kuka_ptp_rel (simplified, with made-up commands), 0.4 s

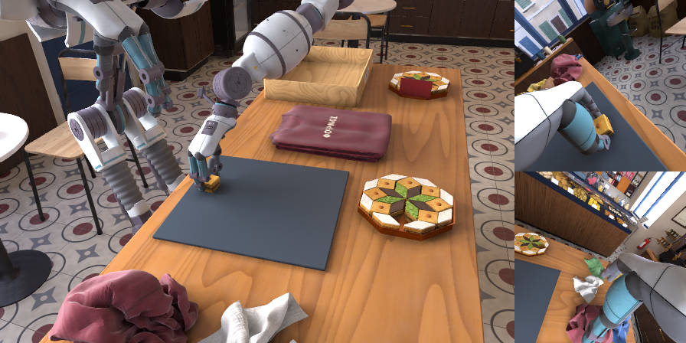R joints 25 109 11 127 -93 60 -134, 573 -391 406, 0 0 -100, 100 0 0, 119, tips 21 -14 152, 30 130 154, 6 130 155. L joints 113 27 -119 127 45 -35 40, 434 -118 36, 0 -1 -100, -16 99 -1, 23, tips 22 -28 153, 22 -89 155, 9 -55 93. Torso joints 477. Base. Camera 1122 -764 652, -53 65 -54, 79 61 -5

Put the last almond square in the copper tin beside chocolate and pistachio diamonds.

R: PTP_REL {A1 0.16, A2 -0.13, A3 -0.12, A4 0.03, A5 -0.03, A6 0.08, A7 -0.05}
L: PTP_REL {A1 0.67, A2 0.02, A3 0.27, A4 0.43, A5 0.79, A6 -0.21, A7 -0.04}
L: GRIP(6.7)
L: SET_thumb({thumb_x 0.2, thumb_y -4.2, thumb_z -0.8})
L: SET_index({index_x -0.1, index_y 3.5, index_z -0.7})
L: SET_middle({middle_x 0.0, middle_y 1.0, middle_z -2.1})
